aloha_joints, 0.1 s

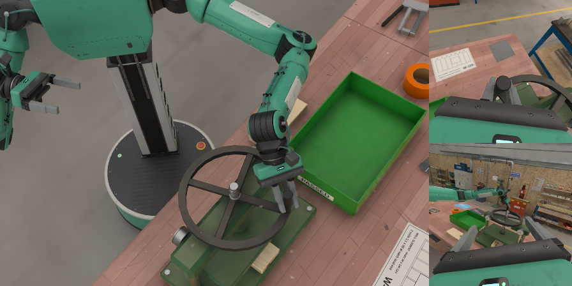R joints 38 23 -12 138 -104 68 -21, 460 -57 512, 34 94 -7, 88 -29 36, 110. L joints 69 55 -51 87 50 -76 -142, 767 474 368, 66 17 -74, 24 -97 0, 24. Torso joints 859. Camera 1298 341 1530, -53 -2 -84, 9 99 -8
[1.198, 0.967, -0.893, 1.520, 0.869, -1.321, -2.478, 0.22, 0.657, 0.409, -0.203, 2.405, -1.811, 1.184, -0.365, 1.00, 0.859]

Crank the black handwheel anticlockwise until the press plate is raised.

[1.129, 1.114, -0.860, 1.709, 0.923, -1.337, -2.421, 0.18, 0.657, 0.408, -0.204, 2.409, -1.813, 1.184, -0.362, 1.00, 0.859]
